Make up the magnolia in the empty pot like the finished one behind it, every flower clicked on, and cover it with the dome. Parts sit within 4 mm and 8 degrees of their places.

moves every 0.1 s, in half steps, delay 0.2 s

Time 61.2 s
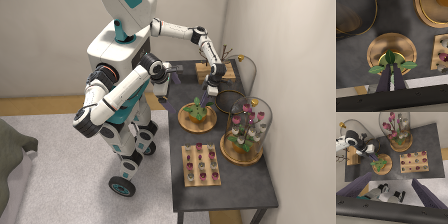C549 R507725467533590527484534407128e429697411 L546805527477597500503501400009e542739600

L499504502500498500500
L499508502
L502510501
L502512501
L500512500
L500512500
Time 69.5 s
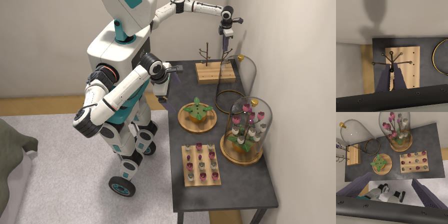C549 R507725467533590527484534407128e429697411 L591793638508600502517501402011e513725659

L500476500
L500464500
L500454500
L500442500
L500430497
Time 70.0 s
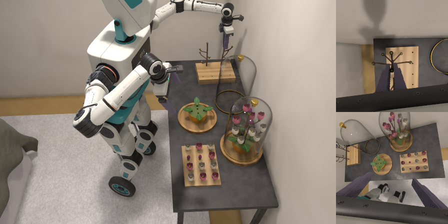C549 R507725467533590527484534407128e429697411 L591787638508600502517501402011e513724659

L497414488500504500500
L489402474500510500500
L479404452500520500500
L469412429502532501500
L464420415502538501500
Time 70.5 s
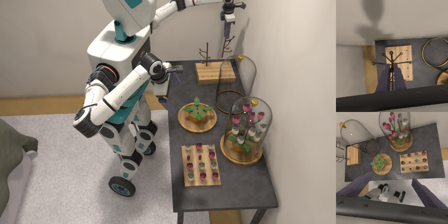C549 R507725467533590527484534407128e429697411 L589764634509600502512500401011e515720658

L462428408499540502500e521480478
L458440403499542502500e524474475
L456450396500542500500e522468474
L455466391500540500500e515456476
L452480388499540502500e515454474
